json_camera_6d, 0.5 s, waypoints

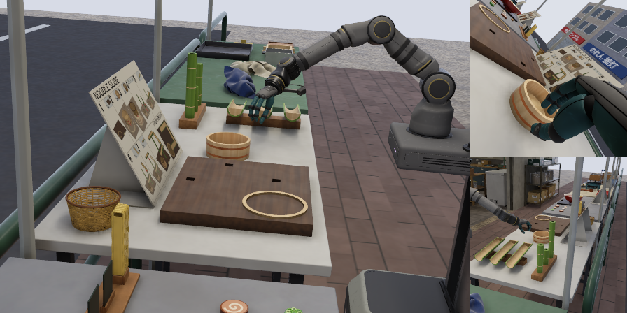R 72 -116 1881, -29 96 1, -54 -15 -83, 26, tips 13 20 105, 18 58 106, 3 58 105. Base. Camera 582, 6 -95 -32
{"arm": {"position": [0.072, -0.116, 1.881], "rotation": [0.790, 0.243, -0.562, -0.541, -0.152, -0.827], "gripper": 0.026, "thumb": [0.013, 0.020, 0.105], "index": [0.018, 0.058, 0.106], "middle": [0.003, 0.058, 0.105]}, "base": [0.000, 0.000, 0.000]}

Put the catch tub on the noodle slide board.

{"arm": {"position": [0.020, -0.102, 1.844], "rotation": [0.790, 0.243, -0.562, -0.542, -0.151, -0.827], "gripper": 0.026, "thumb": [0.013, 0.020, 0.105], "index": [0.018, 0.059, 0.106], "middle": [0.003, 0.059, 0.106]}, "base": [0.000, 0.000, 0.000]}
